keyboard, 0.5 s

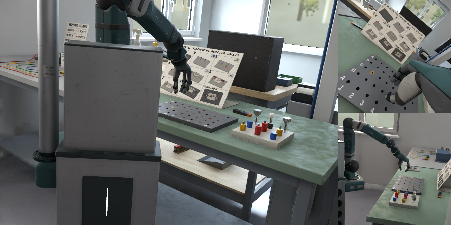R 70 300 1389, -7 100 6, 64 0 77, 29, tips 15 24 124, 21 68 125, 4 69 126. Base. Camera 1272, 2 28 96, 100 -9 0

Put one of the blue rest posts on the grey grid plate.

> d108 f7 s49 e16 x1
